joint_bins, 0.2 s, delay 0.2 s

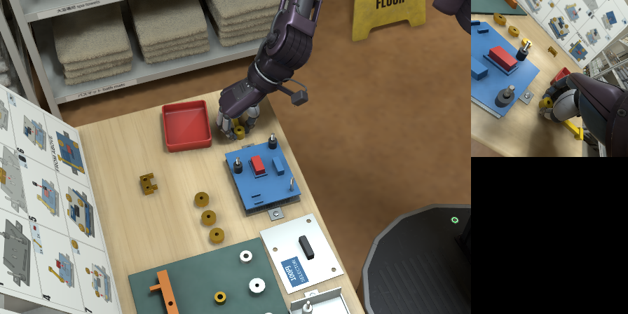R joints 109 61 -122 117 53 -56 74, 506 -229 863, 1 0 -100, 100 -4 1, 12, tips 13 27 104, 20 53 105, 5 51 105, -8 36 47, -18 35 42. Torso joints 570. Base. Camera 766 552 1923, -18 -56 -81, -94 34 -3

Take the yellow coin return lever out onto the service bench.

128 128 128 128 128 128 128 92 128 121 128 128 134 128 128 136 128 128 128 129 128 128 129 128 128 128 128
